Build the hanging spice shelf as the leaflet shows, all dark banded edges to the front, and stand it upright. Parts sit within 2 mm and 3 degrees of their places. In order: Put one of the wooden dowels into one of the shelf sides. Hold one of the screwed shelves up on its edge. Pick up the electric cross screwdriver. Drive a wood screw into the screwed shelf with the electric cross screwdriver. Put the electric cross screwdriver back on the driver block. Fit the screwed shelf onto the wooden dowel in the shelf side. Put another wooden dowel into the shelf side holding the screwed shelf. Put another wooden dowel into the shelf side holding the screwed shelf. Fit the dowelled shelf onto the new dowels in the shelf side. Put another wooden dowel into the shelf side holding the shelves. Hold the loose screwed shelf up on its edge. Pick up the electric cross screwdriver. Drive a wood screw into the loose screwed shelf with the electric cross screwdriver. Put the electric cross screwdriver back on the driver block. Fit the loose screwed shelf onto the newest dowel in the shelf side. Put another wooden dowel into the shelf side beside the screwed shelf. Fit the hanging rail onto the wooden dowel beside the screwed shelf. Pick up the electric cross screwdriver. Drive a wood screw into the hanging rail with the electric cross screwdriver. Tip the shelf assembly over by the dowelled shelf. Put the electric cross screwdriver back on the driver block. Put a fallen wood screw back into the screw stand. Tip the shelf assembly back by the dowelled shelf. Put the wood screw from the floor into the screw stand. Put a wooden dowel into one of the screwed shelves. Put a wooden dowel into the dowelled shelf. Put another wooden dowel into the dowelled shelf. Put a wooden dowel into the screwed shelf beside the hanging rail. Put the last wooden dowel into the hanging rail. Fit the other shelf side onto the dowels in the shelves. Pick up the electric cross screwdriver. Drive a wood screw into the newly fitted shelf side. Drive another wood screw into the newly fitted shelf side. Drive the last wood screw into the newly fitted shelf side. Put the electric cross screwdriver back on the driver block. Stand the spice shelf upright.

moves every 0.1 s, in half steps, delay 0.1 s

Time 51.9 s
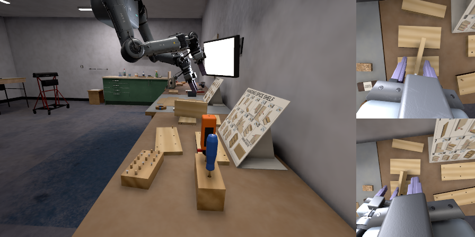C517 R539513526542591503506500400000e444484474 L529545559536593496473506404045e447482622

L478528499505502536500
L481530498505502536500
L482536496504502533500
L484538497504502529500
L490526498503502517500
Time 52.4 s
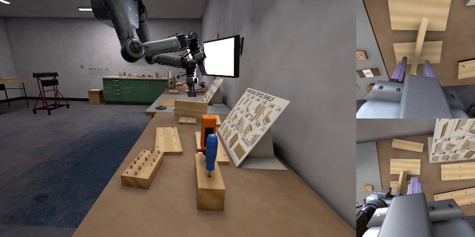C517 R539513526542591502506500400000e444484474 L523554558505600499469501405045e449484601

hold
hold
L500498500500500500500
hold
L500500500
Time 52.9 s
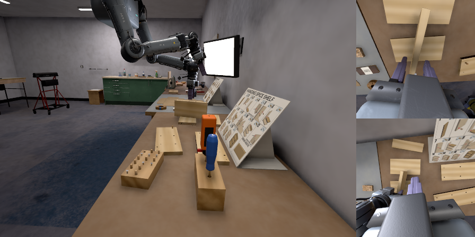C517 R539513526542591503506500400000e444484474 L522556558500600500469500405045e450484600

hold
hold
L500530500e517494517
L498562499
L499584502
L498592499
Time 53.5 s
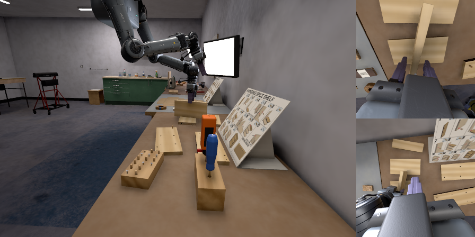C517 R539513526542591503506500400000e444484474 L522568558500600500469500405045e455482603

L499576502
L501552503
L502526501
hold
hold
